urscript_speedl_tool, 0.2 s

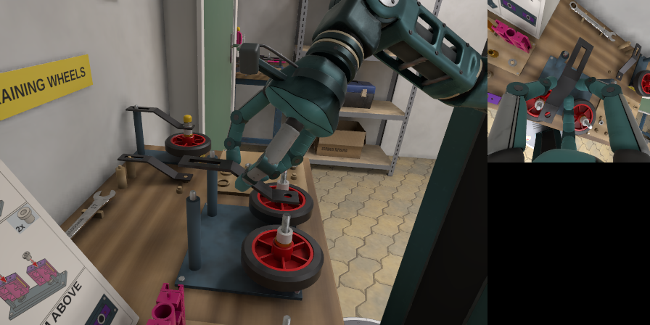R 13 184 363, -54 84 6, 10 0 99, 31, tips 0 -30 153, 18 11 152, -18 10 153. Base. Camera 329, 2 43 90, 100 -4 0

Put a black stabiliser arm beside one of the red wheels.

speedl(in_tool([-0.008, -0.046, 0.009, 0.00, -0.05, 0.00]), a=5)
rq_move(228)
set_thumb([0.000, 0.000, 0.000])
set_index([0.000, 0.000, 0.000])
set_middle([0.000, 0.000, 0.000])
set_base([0.000, 0.000, 0.00])
